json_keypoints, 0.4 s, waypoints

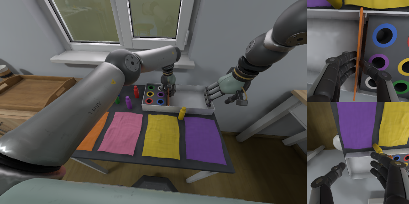R 467 -248 231, 17 0 -98, 1 100 0, 62, tips 0 -41 145, 23 39 146, 0 39 146, -23 39 146. L 671 -53 69, -6 -13 -99, 0 99 -13, 3, tips 0 11 144, 23 -10 147, 0 -10 147, -23 -10 147. Base. Head 5 48. Camera 134 5 570, 66 6 -75, 9 -100 0
{"right": {"points": [446.6, -248.3, 349.1, 467.2, -289.3, 230.8, 467.7, -206.9, 231.0], "thumb": [0.0, -40.6, 144.7], "index": [23.0, 39.4, 146.4], "middle": [0.0, 39.4, 146.4], "ring": [-23.0, 39.5, 146.4]}, "left": {"points": [677.7, -36.9, 188.1, 671.1, -41.3, 67.8, 671.1, -64.5, 70.9], "thumb": [0.0, 11.4, 144.4], "index": [23.0, -9.9, 146.6], "middle": [0.0, -9.7, 146.6], "ring": [-23.0, -9.6, 146.5]}, "base": [0.0, 0.0, 0.000], "head": [0.086, 0.838]}

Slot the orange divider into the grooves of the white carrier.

{"right": {"points": [446.6, -248.0, 349.2, 467.1, -289.5, 230.9, 467.7, -206.5, 231.0], "thumb": [0.0, -41.0, 144.6], "index": [23.0, 39.8, 146.4], "middle": [0.0, 39.8, 146.4], "ring": [-23.0, 39.8, 146.4]}, "left": {"points": [678.2, -37.0, 188.1, 671.6, -31.0, 66.4, 671.6, -74.8, 72.3], "thumb": [0.0, 23.4, 144.8], "index": [23.0, -19.0, 146.6], "middle": [0.0, -18.8, 146.6], "ring": [-23.0, -18.7, 146.5]}, "base": [0.0, 0.0, -0.001]}
